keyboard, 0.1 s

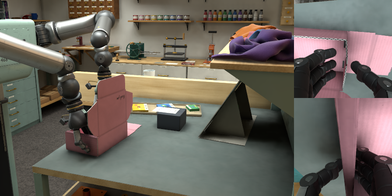R -215 468 1017, 28 95 -13, 42 -1 91, 4, tips 0 -6 143, 23 15 145, 0 15 146, -23 15 146. L -175 405 1247, 4 99 -11, 45 8 89, 26, tips 0 23 144, 23 -21 146, 0 -20 147, -23 -20 146. Base. Camera 1352, 0 26 96, 100 0 0

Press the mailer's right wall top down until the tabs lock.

R> x4 L> a6 r7 s6 k6 e3 l2 z21 thumb 0 3 0 index 0 -4 0 middle 0 -4 0 ring 0 -4 0
